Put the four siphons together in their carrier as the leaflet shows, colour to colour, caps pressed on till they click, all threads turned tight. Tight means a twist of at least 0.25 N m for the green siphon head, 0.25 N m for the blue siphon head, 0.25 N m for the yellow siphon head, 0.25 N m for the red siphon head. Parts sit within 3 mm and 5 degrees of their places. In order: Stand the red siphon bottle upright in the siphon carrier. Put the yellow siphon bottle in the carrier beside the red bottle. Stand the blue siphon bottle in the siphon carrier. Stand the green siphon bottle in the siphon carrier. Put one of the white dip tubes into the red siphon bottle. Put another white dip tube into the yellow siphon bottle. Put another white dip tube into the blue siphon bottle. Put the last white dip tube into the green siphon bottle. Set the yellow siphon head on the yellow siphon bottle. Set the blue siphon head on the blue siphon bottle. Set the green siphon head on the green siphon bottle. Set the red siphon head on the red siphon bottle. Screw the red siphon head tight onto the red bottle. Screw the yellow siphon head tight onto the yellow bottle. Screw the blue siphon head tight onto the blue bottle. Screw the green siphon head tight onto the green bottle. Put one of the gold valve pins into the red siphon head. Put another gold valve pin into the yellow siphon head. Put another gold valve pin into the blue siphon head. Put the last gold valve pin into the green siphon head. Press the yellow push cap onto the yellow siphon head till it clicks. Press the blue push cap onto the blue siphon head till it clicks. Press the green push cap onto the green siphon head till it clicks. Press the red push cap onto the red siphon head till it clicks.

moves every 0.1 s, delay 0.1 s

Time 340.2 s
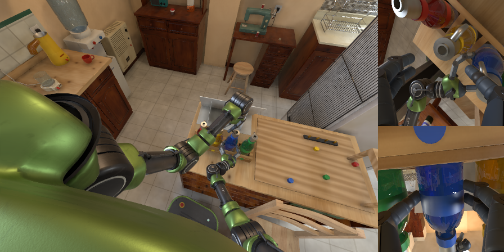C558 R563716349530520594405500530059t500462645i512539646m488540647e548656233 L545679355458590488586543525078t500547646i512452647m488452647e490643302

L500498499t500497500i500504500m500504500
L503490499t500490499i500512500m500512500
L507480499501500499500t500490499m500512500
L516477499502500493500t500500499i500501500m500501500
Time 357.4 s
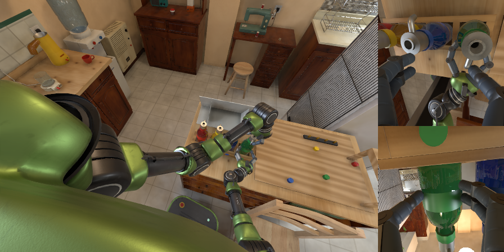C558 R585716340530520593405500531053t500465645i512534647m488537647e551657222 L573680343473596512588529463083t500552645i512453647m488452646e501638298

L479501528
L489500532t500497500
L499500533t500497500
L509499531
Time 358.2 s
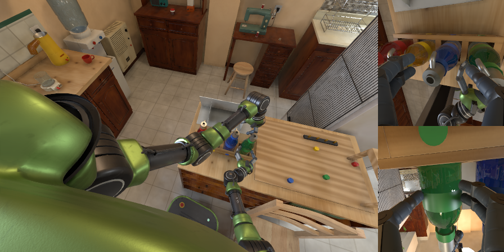C558 R586716340530520593405500531053t500465645i512534647m488537647e551657222 L572681359473595512588530462078t500548645i512453647m488452646e503633307

hold
Lt500501501
L500499500
Lt500502500
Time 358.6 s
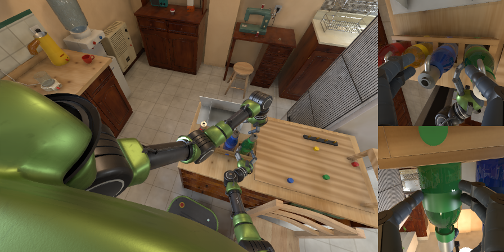C558 R586716340530520593405500531053t500465645i512534647m488537647e551657222 L574681360473595512588530462077t500547646i512453647m488452646e505631308

Lt500503500
L501494499t500493499i500508500m500509500
L503483497t500489500i500512500m500512500
L510477490498500496500t500489500i500512500m500512500
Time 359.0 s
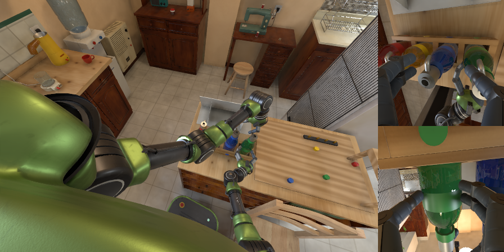C558 R586716340530520593405500531053t500465645i512534647m488537647e551657222 L575680360473596512588530462071t500544646i512456647m488456646e505630308

L518478482496500492500t500496500i500503500m500503500
L526487474494500487500t500486497i500511498m500511498
L531498469493500484500t500495499i500503500m500503500
L529512471494500485500t500487498i500511499m500511499
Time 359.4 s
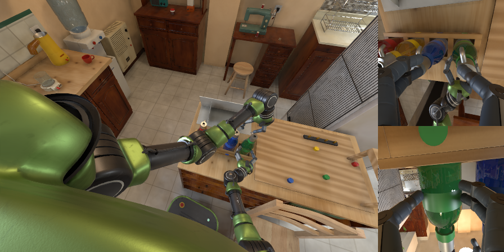C558 R585716340530520593405500531053t500465645i512534647m488537647e551657221 L581674354482598508590520461046t500531645i512468646m488467646e506630307

L521527479495500489500t500505501i500497501m500498501
L511536488497500493500
L504536495m500495501
L500530498i500498500
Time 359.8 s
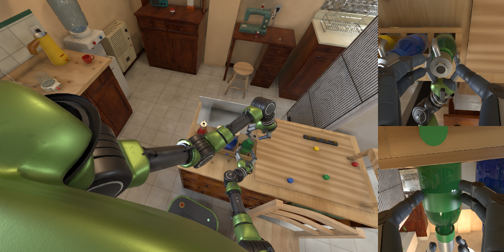C558 R585716340530520593405500531053t500465645i512534647m488537647e551657222 L588682348494600503592507461048t500533645i512467647m488468646e505633305

L499524499
L499516499
L499509499
hold
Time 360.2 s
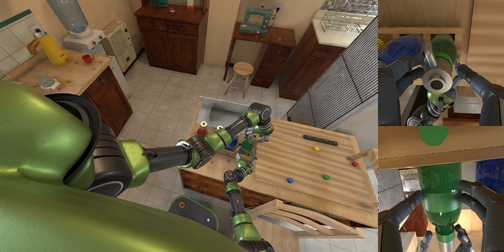C558 R586716340530520593405500531053t500465645i512534647m488537647e551657222 L589690347494600503592506461051t500535645i512466647m488467647e504634304

hold
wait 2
Lt500495500i500505500m500505500
hold
Lt500495500i500505500m500505500
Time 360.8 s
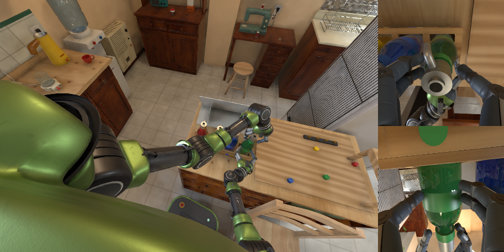C558 R586716340530520593405500531053t500465645i512534647m488537647e551657222 L589691347495600503592506461049t500534645i512467647m488467647e504634304

Lt500495500i500505500m500505500
Lt500495500i500505500m500505500
Lt500495500i500505500m500501500
Lt500498500i500502500
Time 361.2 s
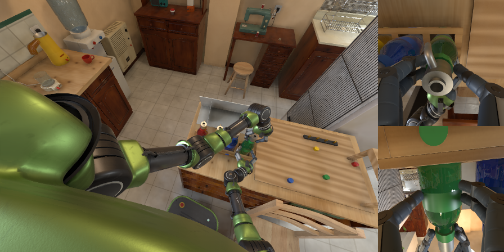C558 R586716340530520593405500531053t500465645i512534647m488536647e551657222 L589691347495600503592506461037t500527645i512473647m488472647e504634304

L499500500t500490497i500508498m500510498
Lt500480492i500517494m500519494
Lt500478492i500519494m500520494
L499499500500503500500t500481493i500516495m500518495
L499499499500510500500t500479492i500518494m500520494
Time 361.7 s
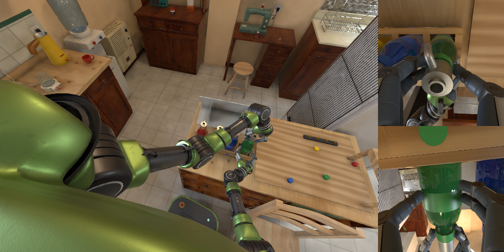C558 R586716340530520593405500531053t500465645i512534647m488537647e551657222 L589691347495600503592506461033t500524645i512475646m488474647e504634304

L499499499500516500500t500477491i500519494m500521493
L499499499500520500500t500477490i500520493
L499499499500522500500t500476490m500522493
L499498500500523500500i500521493
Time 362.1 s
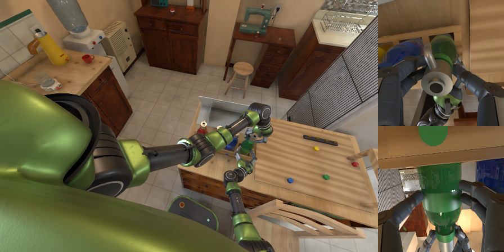C558 R586716340530520593405500531053t500465645i512534647m488537647e551657222 L589691347495600504584506446032t500524644i512475646m488474647e505632305

L499498500500523500500t500476490m500523492
L499498500500522499500t500475490
L499499500500522499500t500475489i500522492m500524492
L498499499500522500500t500474489
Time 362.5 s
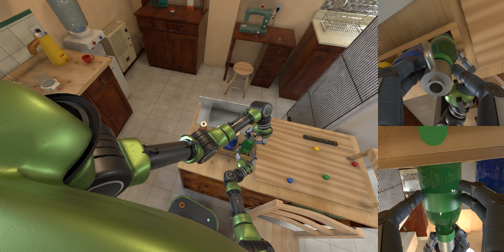C558 R585716340530520593405500531053t500465645i512534647m488537647e551657222 L589691347496600505568506427032t500524644i512475646m488474647e508629308

L498499499500522500500
L498499499500522500500
L499498499500523500500
L499498499500523500500
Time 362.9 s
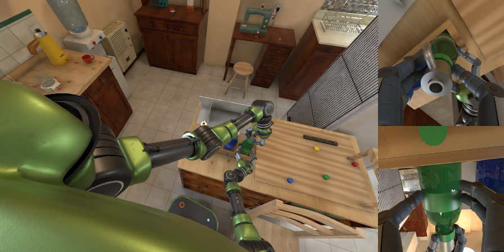C558 R585716340530520593405500531053t500465645i512534647m488537647e551657222 L588691347498600506548506412032t500524644i512475646m488474647e510625310

L499498500500519500500
hold
hold
hold
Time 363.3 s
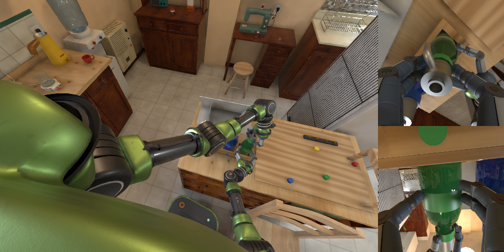C558 R585716340530520593405500531053t500465645i512534647m488537647e551657222 L588691347499600506530506405032t500524644i512475646m488474647e513620312

L498498499500501500500
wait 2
Lt500480492i500517494m500519494
Lt500493498i500506499m500507499
Lt500501500i500499500m500499500
Lt500502500i500498500m500498500
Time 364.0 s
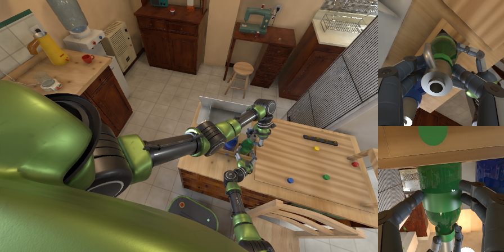C558 R585716340530520593405500531053t500465645i512534647m488537647e551657221 L588691347499600506530506405034t500525644i512474647m488473647e514620312

L499499499t500502500i500497500m500497500
Lt500503500i500496500m500496500
Lt500508501i500494500m500494500
Lm500496500
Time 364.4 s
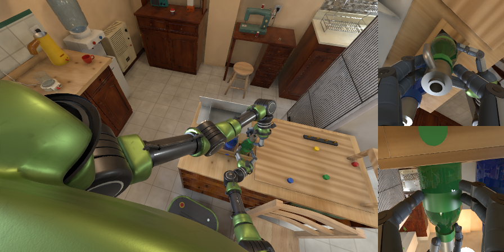C558 R585716340530520593405500531053t500465645i512534647m488537647e551657221 L588691347499600506529506405041t500528645i512471647m488469647e514620312

hold
Li500498500
hold
L499499500500496500500
L499499500500491500500
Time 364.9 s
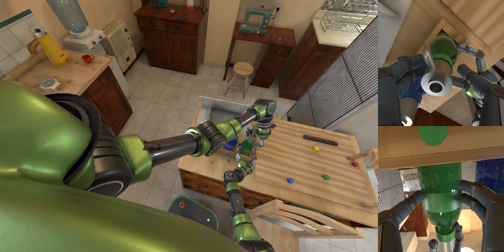C558 R585716340530520593405500531053t500465645i512534647m488537647e551657221 L588691347499600506529506405051t500535646i512466647m488467647e514620312

L499500500500485500500
L498500500500480500500
L499499500500477500500
L499499500500476500500
